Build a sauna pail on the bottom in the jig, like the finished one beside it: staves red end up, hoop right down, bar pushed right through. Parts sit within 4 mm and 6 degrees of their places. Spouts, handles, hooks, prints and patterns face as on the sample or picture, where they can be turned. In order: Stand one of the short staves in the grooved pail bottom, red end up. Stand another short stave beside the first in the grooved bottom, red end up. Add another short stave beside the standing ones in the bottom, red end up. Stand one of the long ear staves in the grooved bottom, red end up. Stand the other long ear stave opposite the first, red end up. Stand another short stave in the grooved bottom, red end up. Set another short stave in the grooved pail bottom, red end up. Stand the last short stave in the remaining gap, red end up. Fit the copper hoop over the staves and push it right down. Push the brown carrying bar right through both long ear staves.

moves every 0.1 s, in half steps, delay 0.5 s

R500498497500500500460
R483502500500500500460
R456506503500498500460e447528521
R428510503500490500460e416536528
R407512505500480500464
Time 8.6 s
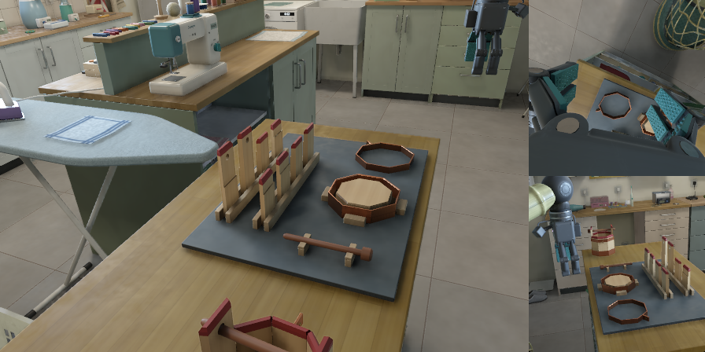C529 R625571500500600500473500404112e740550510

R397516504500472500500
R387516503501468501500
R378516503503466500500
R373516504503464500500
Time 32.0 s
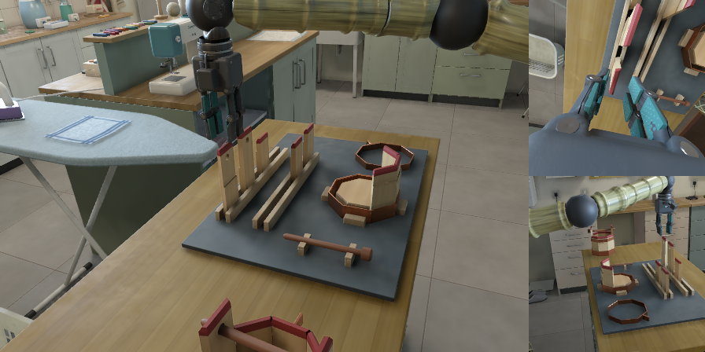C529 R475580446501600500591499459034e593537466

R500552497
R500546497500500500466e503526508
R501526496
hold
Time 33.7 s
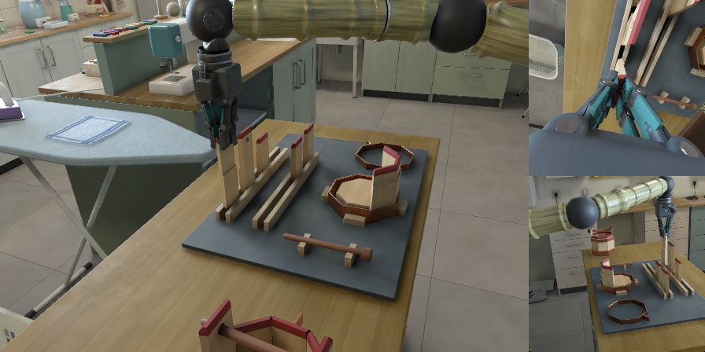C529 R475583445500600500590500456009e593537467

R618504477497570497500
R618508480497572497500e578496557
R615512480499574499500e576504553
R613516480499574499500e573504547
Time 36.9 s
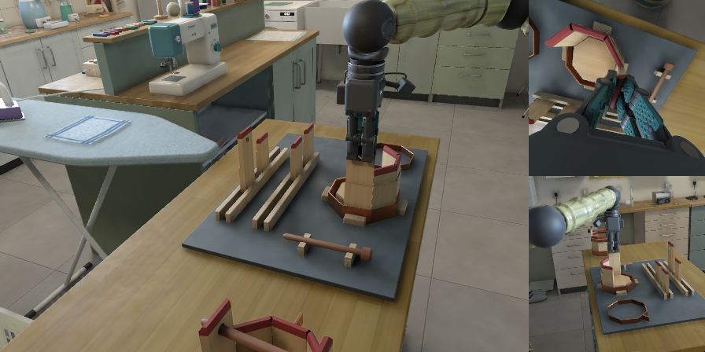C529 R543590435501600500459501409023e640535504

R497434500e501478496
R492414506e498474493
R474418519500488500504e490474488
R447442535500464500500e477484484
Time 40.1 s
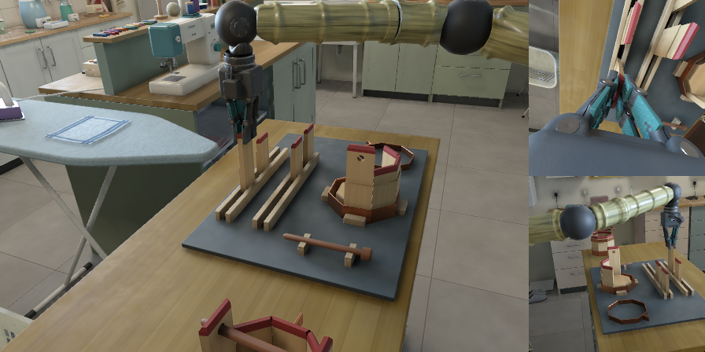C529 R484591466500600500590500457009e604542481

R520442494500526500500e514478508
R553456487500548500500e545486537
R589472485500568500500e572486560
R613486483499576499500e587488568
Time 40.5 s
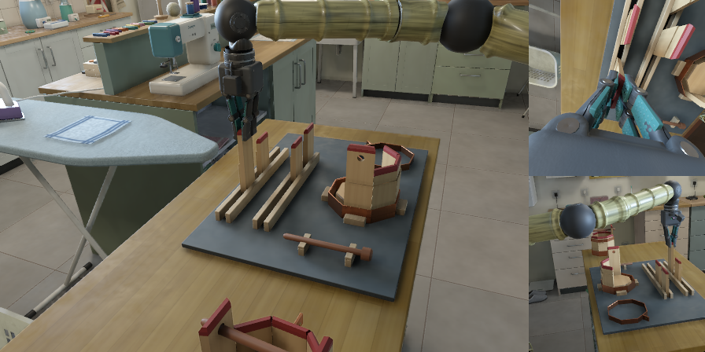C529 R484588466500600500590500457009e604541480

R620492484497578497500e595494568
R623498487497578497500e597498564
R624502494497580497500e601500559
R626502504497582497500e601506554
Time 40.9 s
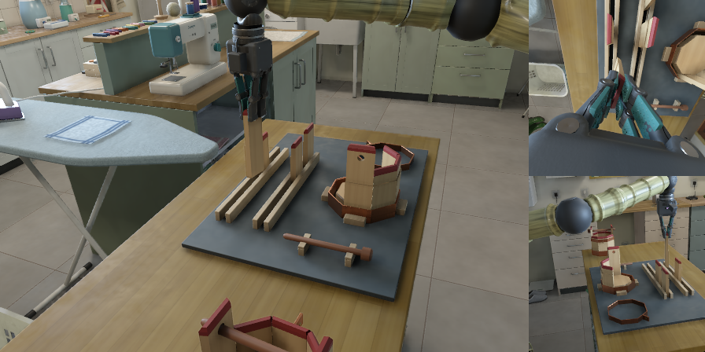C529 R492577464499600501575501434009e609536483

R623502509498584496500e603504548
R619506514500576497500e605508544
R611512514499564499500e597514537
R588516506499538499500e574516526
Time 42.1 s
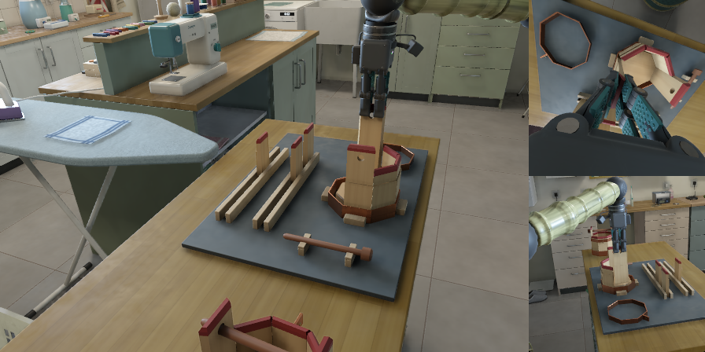C529 R554579464500600500459500409009e664538513

R503524497
R500524497
R500524497
R501522499
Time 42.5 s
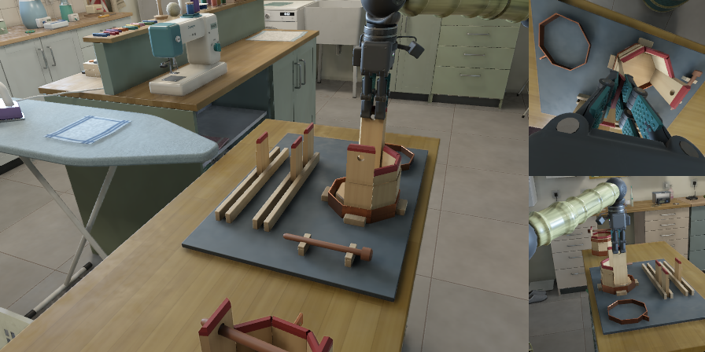C529 R555581464500600500459500409009e664538513

R500520500
R500512500
hold
hold
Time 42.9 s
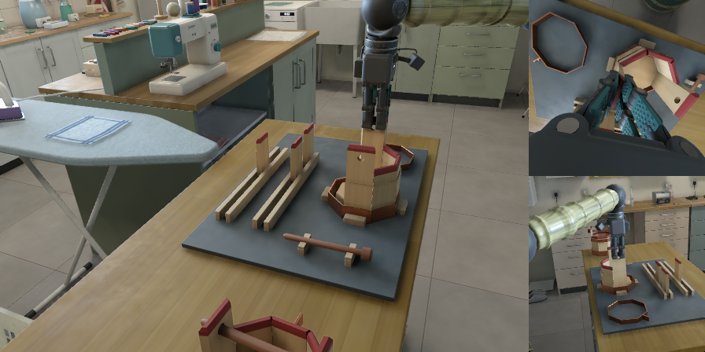C529 R556587463500600500459500409009e665540514

R499504499500500500521
hold
hold
hold
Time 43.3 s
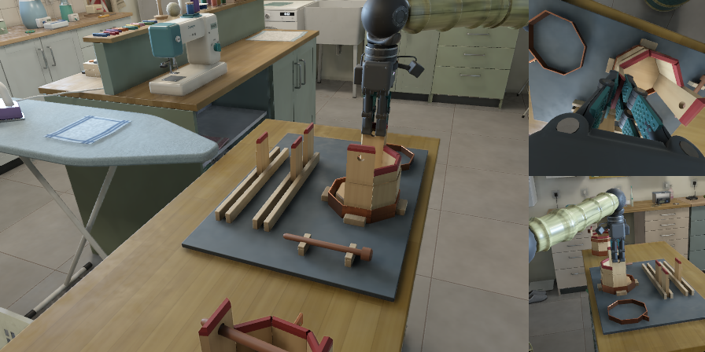C529 R556590463500600500459500409009e665541514

R501494499
R501470499e500498500
R500444500500498500500e497488497
R497428506500486500500e494478495
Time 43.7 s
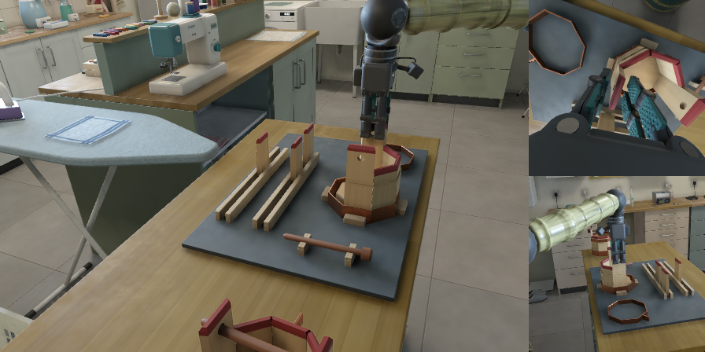C529 R556591463500600500459500409030e665541514

R490424513500470500504e491480495
R478448532500446500500
R465484549501426499500
R452514562501416499500e479510496
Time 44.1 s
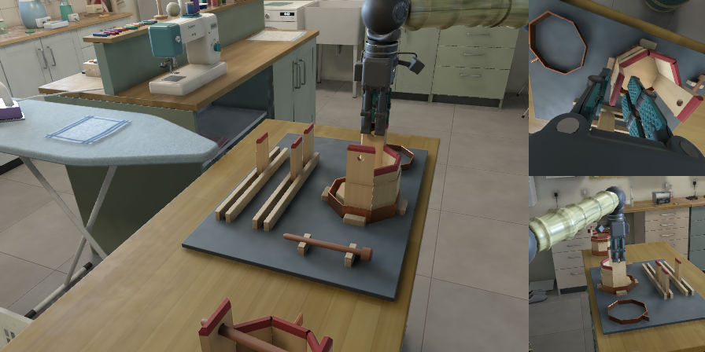C529 R556586463500600500459500409030e665541514

R445530567500416500500e472518495
R437542567500416500500e466516492
R431546567501418501500e457518490
R425552567501418501500e452520487
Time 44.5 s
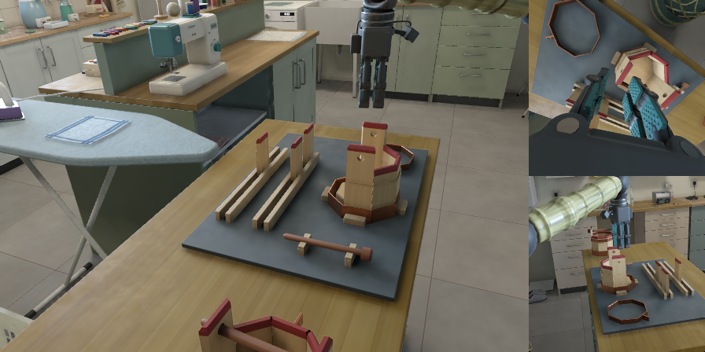C529 R553574469500600500488500401034e664537513

R424554566500420503500e449520484
R436550556502430504500e453518486
R453540538503446503500e464516488
R474524519503468503500
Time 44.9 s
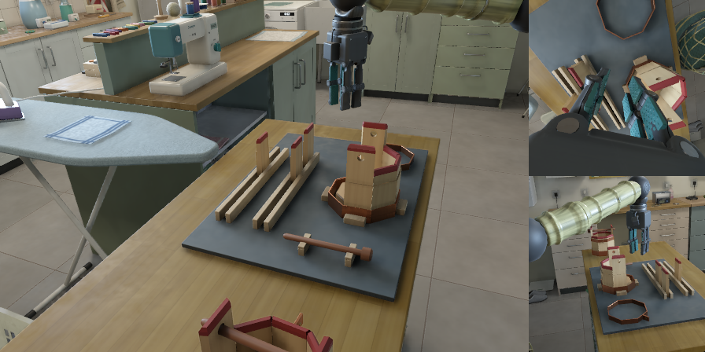C529 R540580483501600499549499413034e657539511

R490510507501488501500
hold
R499498499501500501500
hold
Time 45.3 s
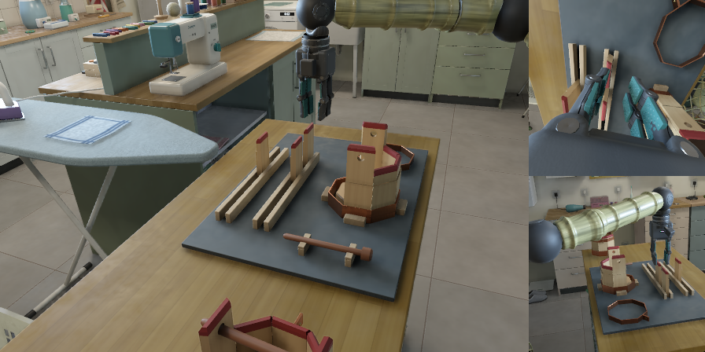C529 R526591496500600499587499451034e646543508

R498512493
R497532489
R495546490
R497548494500500500466
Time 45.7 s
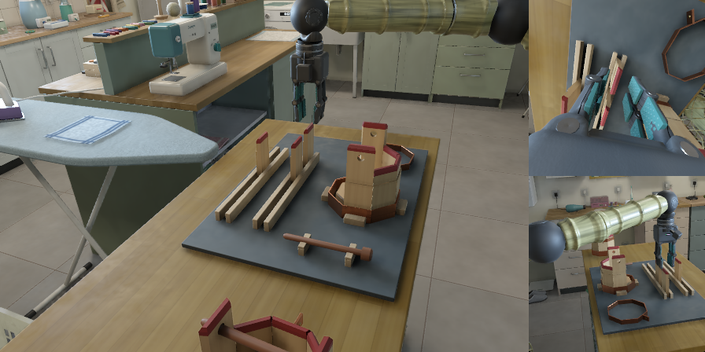C529 R524593498500600499591500460034e644545507

R500534497
R501512499e501510501
R501500499e501508501
hold
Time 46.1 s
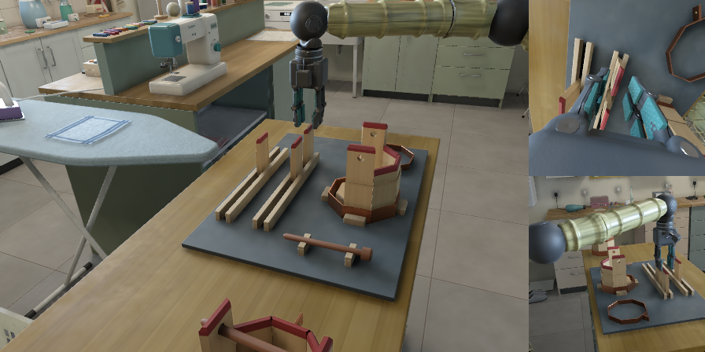C529 R523598497500600500592500460034e643545507

R500486500
R501462499
R503438494500504500500
R505424491500508500500e500474497
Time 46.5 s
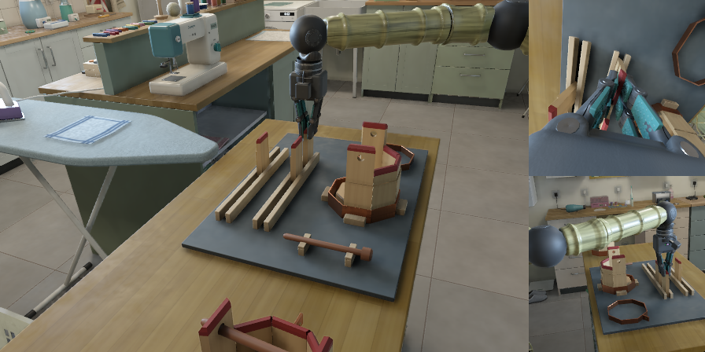C529 R523604496500600500592500460009e643548508

R518432475500520500500e511482503
R533454454501540499500e521484506
R545480429501558499500e531490510
R548502411499570499500e529498511
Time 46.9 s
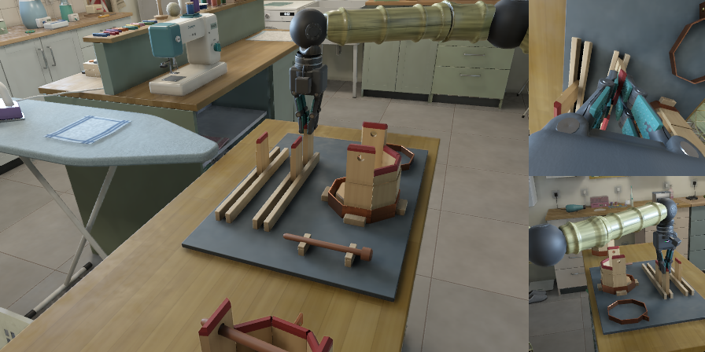C529 R523599496500600499591500459008e643547507

R545516400499570499500e520502508
R541524401499562499500e511506505
R534524417499544499500
R528518438499526499500
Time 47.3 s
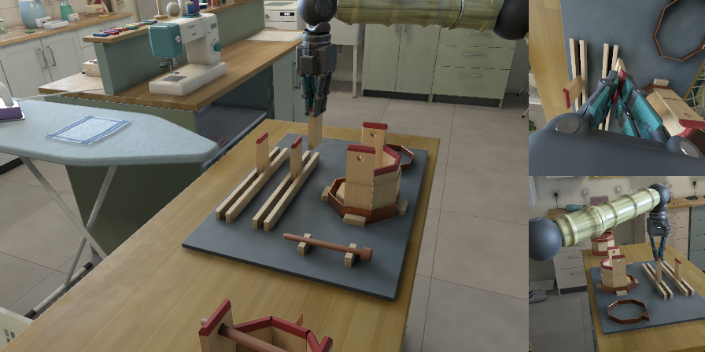C529 R528587489499600501580501440008e646542508

R517508464497514500500
R508504486
hold
hold
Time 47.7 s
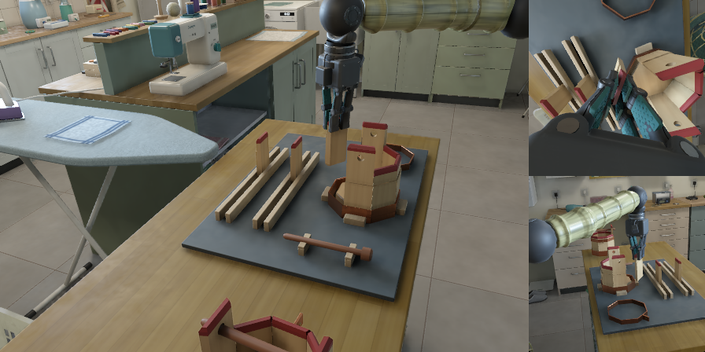C529 R537590469499600501544501410008e650542510

hold
R507510498
R514520497
R510524498
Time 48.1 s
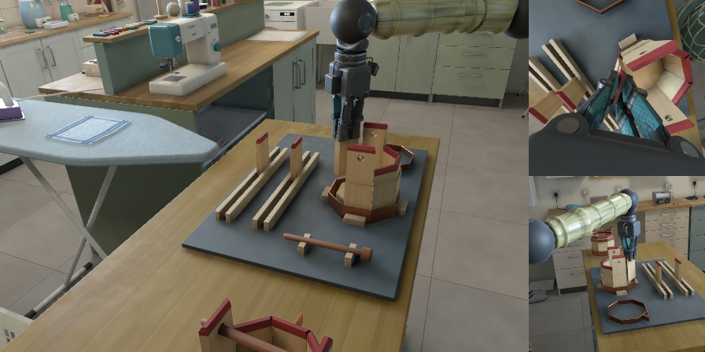C529 R540592463499600500536500407008e652542510

R503524500
R500524497
R501524499
R501522499
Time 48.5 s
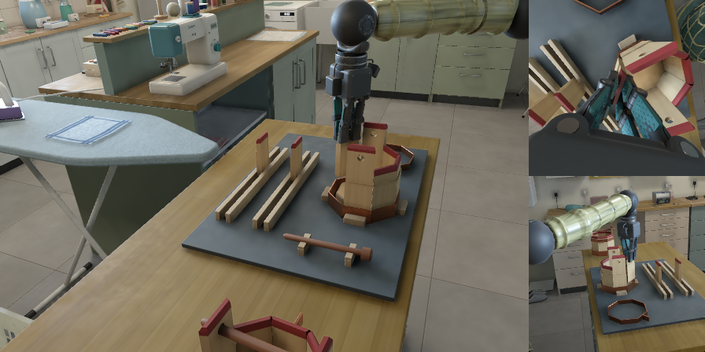C529 R541594463500600500536500407008e652543510

R501522499e497512500
Re497512500
R500506500
hold
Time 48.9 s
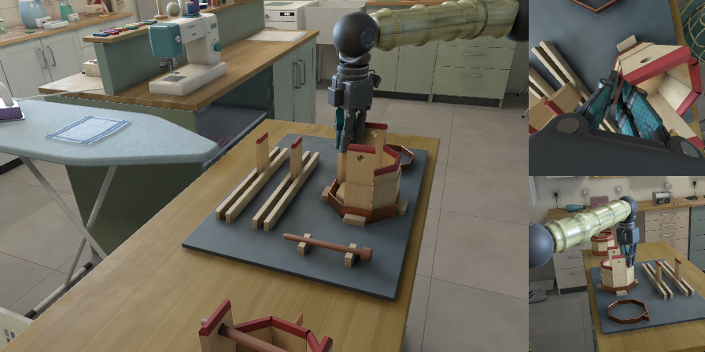C529 R542599463500600500536500407008e653544511

hold
R500506500500500500521
hold
hold
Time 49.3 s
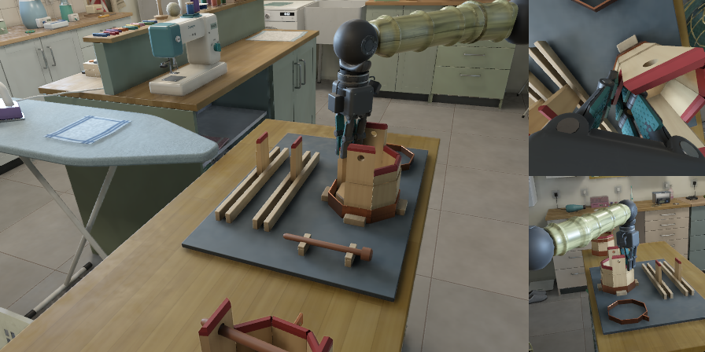C529 R542602463499600500536500407008e653546511

hold
R500480497
R500454497
R494430500500494500504
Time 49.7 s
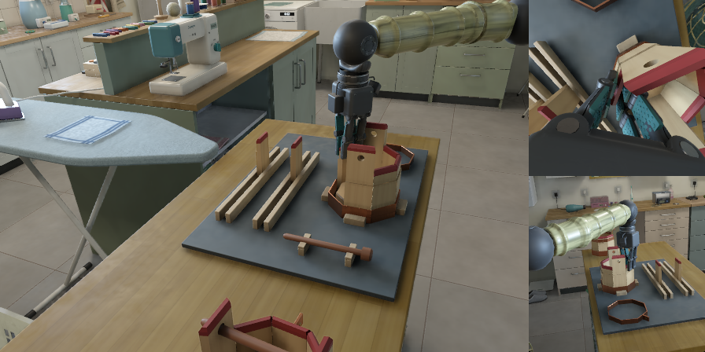C529 R542603463500600500536500407018e653546511

R489420503500482500500e490476493
R468438514500464500500e473484488
R440480529501446499500e456496483
R416510542501432499500e441506478
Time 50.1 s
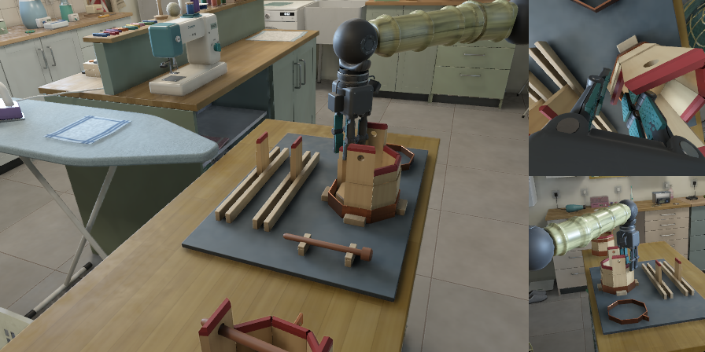C529 R542601463500600500536500407030e653546511

R402522551500422500500e433508472
R407524549501430501500e434508471
R429526535503450503500e448510476
R455522518503472503500e466510484
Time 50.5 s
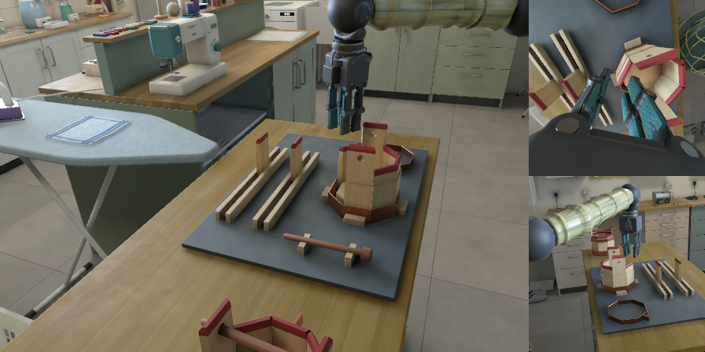C529 R537587465499600499553500415030e651541510

R479512508501488501500
hold
hold
hold
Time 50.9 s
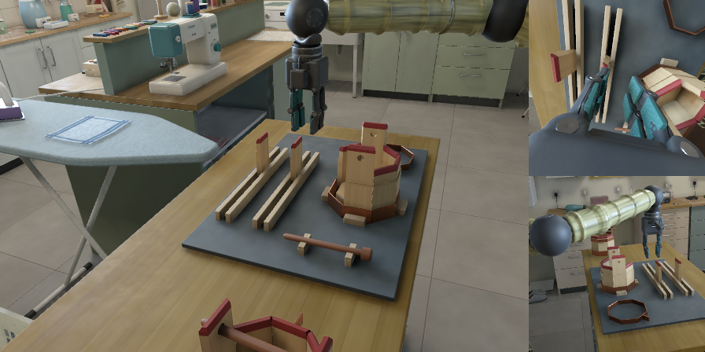C529 R518591476500600499588499452034e637542504

R503520503
R504542507
R503550506
R500542503501500501466e500518503
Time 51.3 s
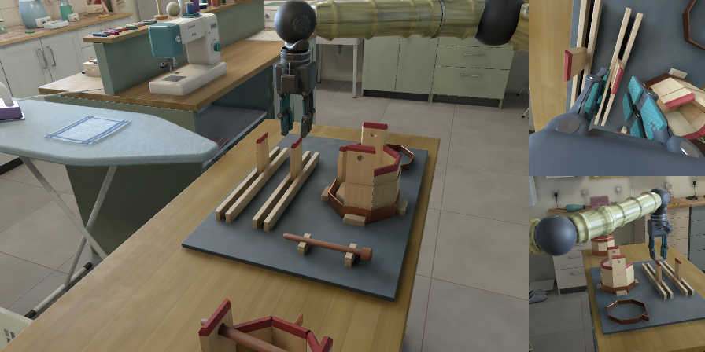C529 R514593477500600499592500460034e632543502

R501524499e500518503
R500508497e501508501
hold
hold
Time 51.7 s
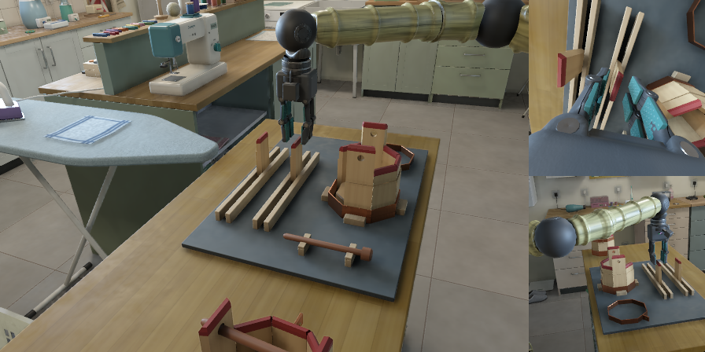C529 R514599478500600500592500460034e633545502

hold
R501496499
R501476499
R501452499
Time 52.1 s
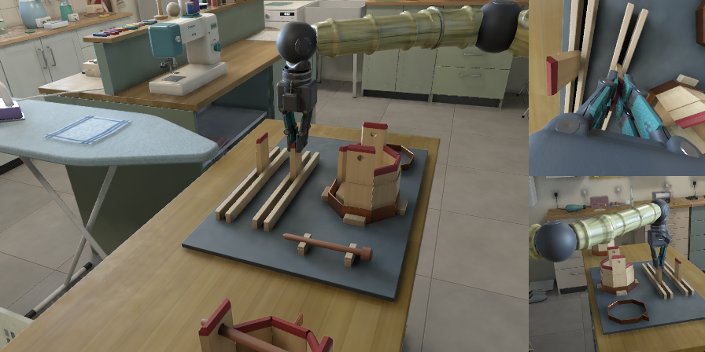C529 R514604478500600500592501460008e633548503

R503430494e500476497
R507422487500498500500e500476497
R520436464500484500500
R535460442501464499500
R546484419501448499500
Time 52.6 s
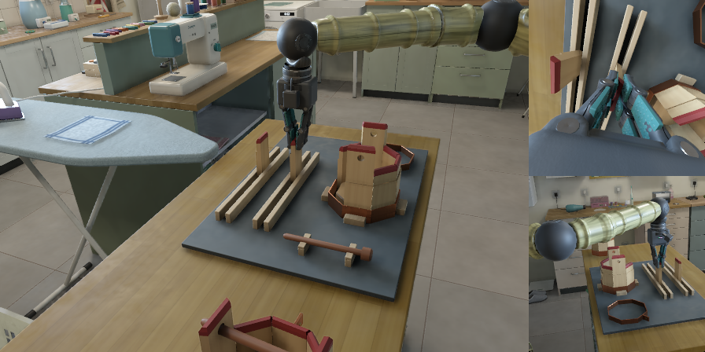C529 R514601478499600500592501460008e633547503

R550506407499436499500e514506508
R548524405499430499500e512516508
R543532414499432499500e506516505
R535526431499448499500e499512501
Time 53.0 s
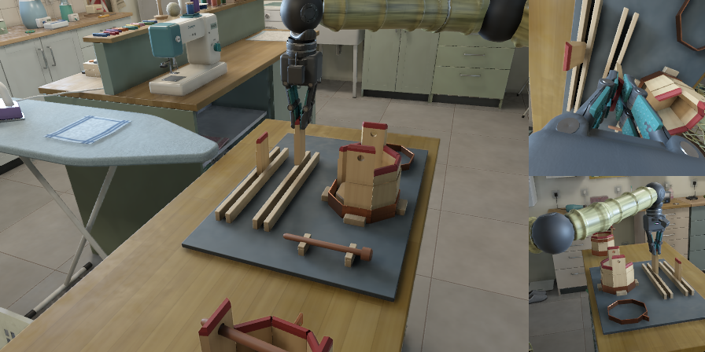C529 R518587473499600500595501468008e634541502

R526518453499466499500e503508503
R515508476499482499500e501506501
hold
hold
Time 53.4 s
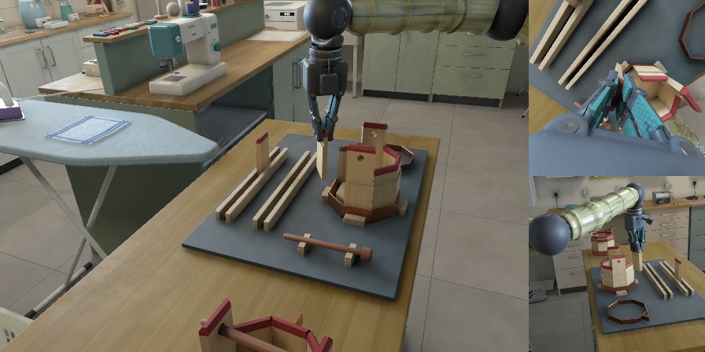C529 R528589455499600501599501514008e638541504

hold
R504510493
R510520487
R508526491
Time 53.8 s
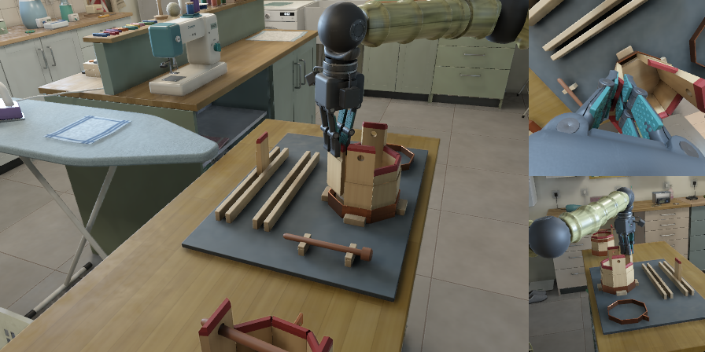C529 R533592446500600500593500536008e638543505

R503524497
R501524499
R500524497
R501524499
